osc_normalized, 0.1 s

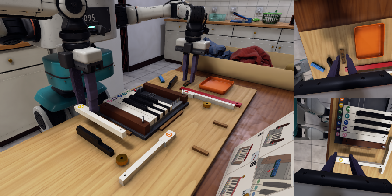R 349 -190 883, -1 0 -100, 100 -1 -1, 49. L 441 268 845, 0 0 -100, 100 -1 0, 24. Base. Camera 767 -443 1145, -55 70 -46, 79 62 0

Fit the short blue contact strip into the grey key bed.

[0.000, 0.000, 0.000, 0.000, 0.000, 0.000, 0.33, -0.008, -0.002, 0.048, 0.000, -0.003, 0.013, 0.50, 0.000, 0.000, 0.000]
